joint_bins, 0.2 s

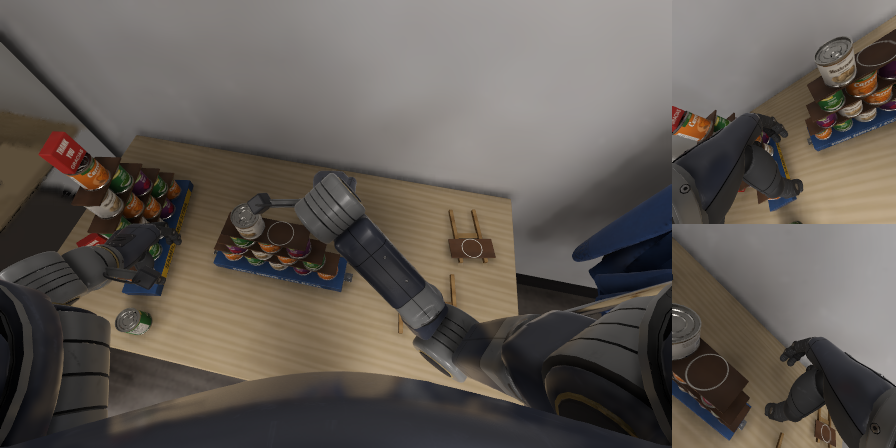R joints -29 17 -21 109 -23 -100 43, 396 21 279, 0 0 -100, 100 -2 0, 69, tips 15 5 125, 24 88 126, 6 89 126, -10 40 66, -21 39 59. L joints 107 91 -134 125 25 -24 54, 308 345 235, 0 0 -100, -100 5 0, 68, tips 15 -5 125, 24 -88 125, 6 -88 125, -10 -40 66, -21 -39 59. Torso joints 691. Base. Head 0 63. Camera 95 2 812, 45 0 -89, 0 -100 0

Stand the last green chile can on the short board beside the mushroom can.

148 99 137 140 131 154 108 181 128 128 128 128 128 128 128 128 128 128 128 128 128 128 128 128 128 136 132 123 107 158 182 128 128 128 128 128 128 128 128 128 128 128 128 128 128 128 128 128 128 128 128 128
